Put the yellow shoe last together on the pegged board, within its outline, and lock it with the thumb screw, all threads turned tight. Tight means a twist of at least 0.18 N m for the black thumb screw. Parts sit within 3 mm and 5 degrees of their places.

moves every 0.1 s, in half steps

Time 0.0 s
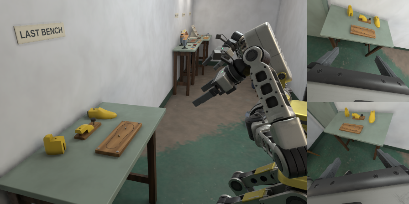C523 R571574544427564476472503596110e647589595 L537572429434566535540491591110e586590363

hold
R500496500 L500496500
R500488500e500488500 L500488500e500488500
R500476500e500476500 L500476500e500476500
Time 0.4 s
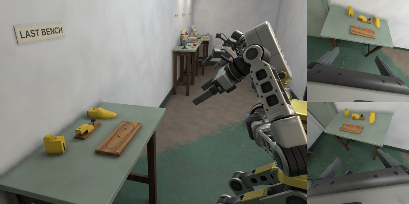C523 R571572544427564476472503596110e647588594 L537570429434566535540491591110e587588363

R500466500e500464500 L500466500e500466500
R500456500e498458499 L500456500e502456501
R500446500e497450497 L500446500e501448502
R500450500e499454498 L500450500e501452502
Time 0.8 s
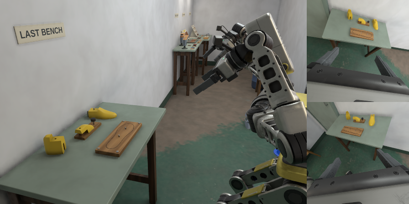C523 R571562544427564476472503596110e646579594 L537560429434566535540491591110e587579363

R500462500e500462500 L500462500e500462500
R500464500e500462500 L500462500e500462500
R500462500e500462500 L500462500e500462500
R500464500e500464500 L500464500e500464500
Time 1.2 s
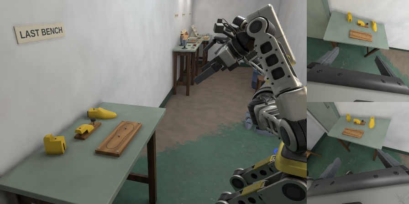C523 R571554544427564476472503596110e646571594 L537552429434566535540491591110e587571363

R500466500e500464500 L500464500e500464500
R500464500e500464500 L500464500e498464499
R500464500e500462500 L500464500e498464499
R500462500e500462500 L500462500e500462500
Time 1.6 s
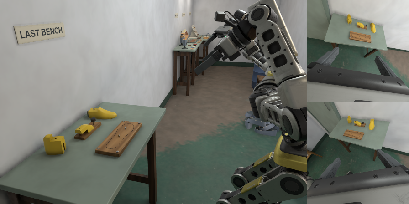C523 R571546544427564476472503596110e646563594 L537544429434566535540491591110e587563363

R500464500e500462500 L500462500e500462500
R500462500e500462500 L500462500e500462500
R500462500e500462500 L500464500e500462500
R500460500e500460500 L500462500e500462500
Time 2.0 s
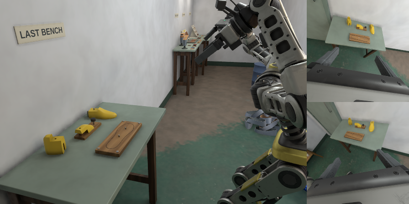C523 R571538544427564476472503596110e646555594 L537536429434566535540491591110e587555363

R500460500e500460500 L500460500e500460500
R500460500e500460500 L500460500e500460500
R500464500e502462501 L500464500e498462499
R500472500e503468503 L500472500e497470497
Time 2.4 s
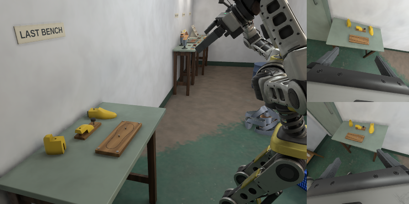C523 R571531544427564476472503596110e646546594 L537529429434566535540491591110e587546363

R500484500e503480503 L500484500
hold
hold
hold
L500498500
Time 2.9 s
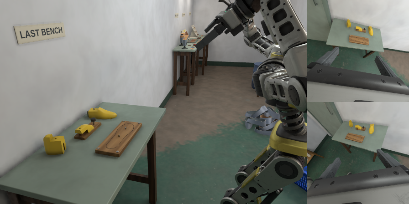C523 R571529544427564476472503596110e647544595 L537527429434566535540491591110e586544363

hold
B500500502
B500500508
B500500519
B500500531
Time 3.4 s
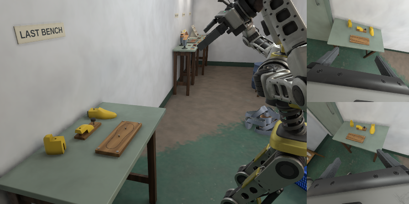C523 R570529542428564475469503595110e644544595 L538527426433566534538491592110e589544362

L501500498 B500500542
R499500498 B500500552
B500500560
L501500498 B500500567
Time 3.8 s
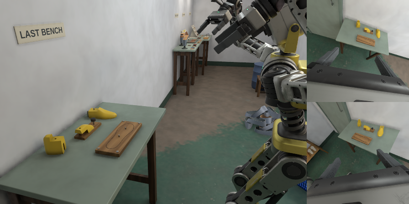C523 R560529530432564464456503590110e626544594 L546527411429566524524491597110e606544355

B500500573
B500500577
B500500580
R500498500 B500500580
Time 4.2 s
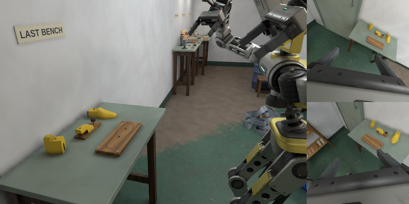C523 R549529511442564450437503577110e599544587 L562527391426566507502491600110e633545350

B500500579
B500500575
R500500500 B500500571
B500500565
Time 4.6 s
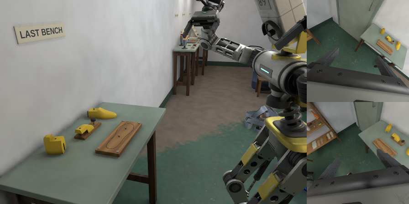C523 R543529489455564438421503561110e574543574 L582527376426566490479491597110e661545352

B500500557
B500500548
B500500538
R499500502 B500500527
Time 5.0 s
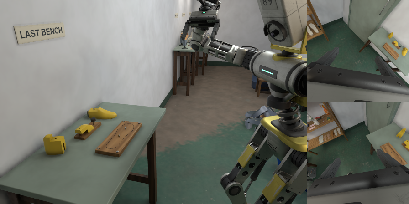C523 R541529474464564432413503549110e559543563 L597527368428566479465491593110e678545356

L498500501 B500500516
R501500504 B502500505
B508500498
B518500494
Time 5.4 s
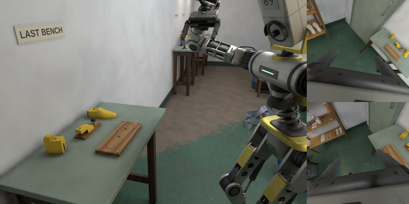C523 R541529472466564431412503547110e556544561 L599527367429566478463491592110e680544357

B530500491
R494502498 B541500488
B549499486
B556499484
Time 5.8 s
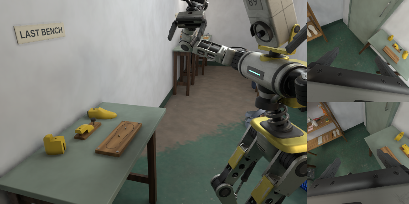C523 R524529473464564433413503550110e543544562 L579527366428566480466491594110e660544353

B562499482
B566499481
B568499480
L498498501 B568499480
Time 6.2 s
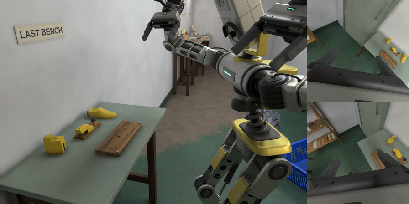C523 R497529475460564435416503554110e521544563 L546527366427566484471491595110e626544348

B567499481
L500500500 B563498482
B557499483
B550499485
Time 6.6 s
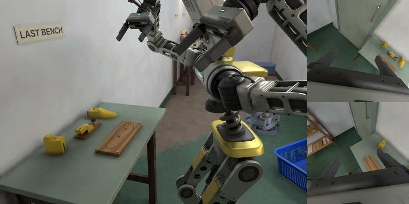C523 R470529479457564437419503559110e499544566 L513527367426567488476491597110e593544345

B542500488
B532500491
B521500493
R504498499 B510500497
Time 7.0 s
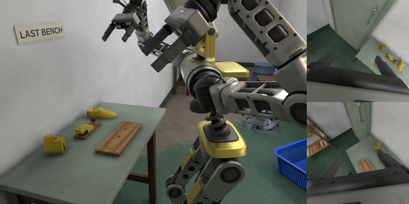C523 R456529482455564438421503561110e488544567 L495527369426567490479491597110e574544344

hold
hold
hold
hold
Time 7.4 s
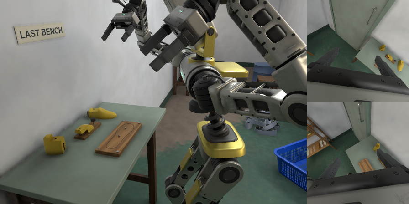C523 R456529482455564438421503561110e488544567 L495527369426566490479491597110e574544344

R496510507500502500500
R491522516501506498500
R484544533501514498500
R478562546502520499500
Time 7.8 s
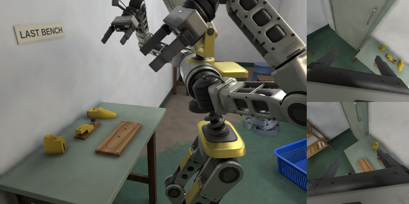C523 R455532484453565440423504564110e489547571 L495527369426566490479491597110e574544344

R473578557503522497500
R470584560503524497500
R468588564503526497500
R470588564503526497500
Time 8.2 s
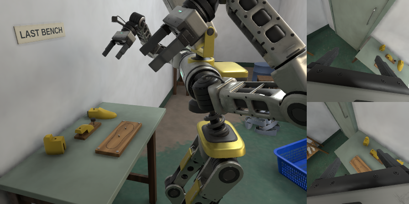C523 R448551498444567451437504578110e498556580 L495527369426566490479491597110e574544344

R470588564504526495500
R468588564504526495500
R468588564503526497500
R470586564503526497500
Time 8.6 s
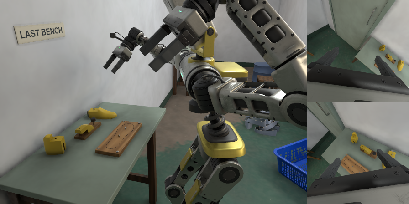C523 R442570512438570464453504588110e509563587 L495527369426566490479491597110e574544344

R472586565501528496500
R471588562503526497500
R471588562503526497500
R470586564503526497500
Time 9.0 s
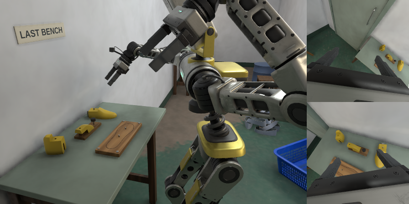C523 R436589525434572478471503596110e518567590 L495527369426566490479491597110e574544344

R472586565503526497500
R472586565503526497500
R472588565503526497500e506512500
R472588565503526497500e499510498
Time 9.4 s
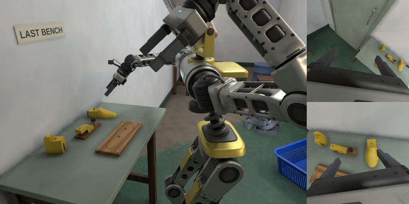C523 R430607539433574492490502599110e521570591 L495527369426566490479491597110e574544344

R473584561503526497500
R473580555503522497500
R474572538501516496500
R474558524501510498500
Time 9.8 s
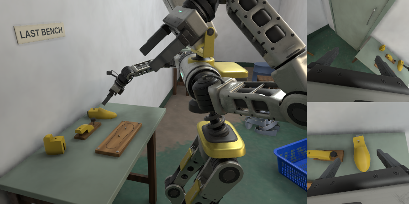C523 R425623550434575503505500600110e519574590 L495527369426566490479491597110e574544344

R483540509
R491524503
R496510501
hold
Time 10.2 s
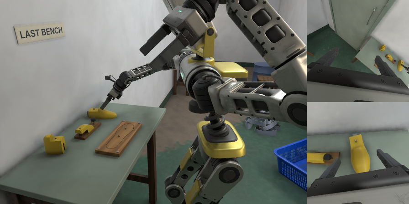C523 R422631552435576505508500600110e517577589 L495527369426566490479491597110e574544344

R498500499
hold
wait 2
R494512500
R485526500
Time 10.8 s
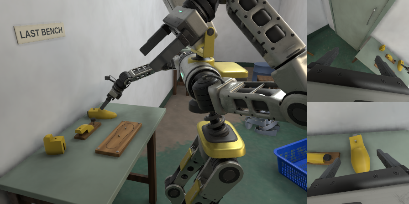C523 R421631552435576505508500600110e516578588 L495527369426566490479491597110e574544344

R475546501
R468556501
R470554502
R477544501
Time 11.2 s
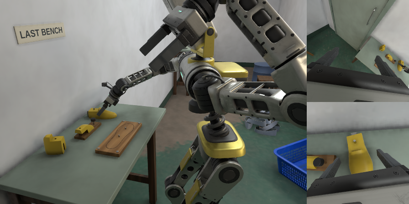C523 R415642552435576505507500600110e511583585 L495527369426566490479491597110e574544344

R485532502
R489520501
R496510501
R498504499
